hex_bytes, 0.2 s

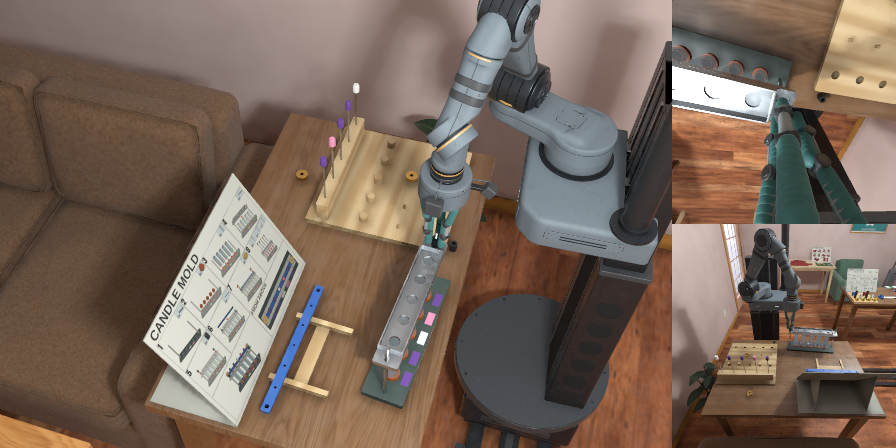R 200 1322 1022, -1 100 -1, -59 0 81, 17. Base. Camera 1498, -1 78 62, 100 1 0

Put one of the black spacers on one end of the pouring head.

8007FF7EB800800800CA3800800800
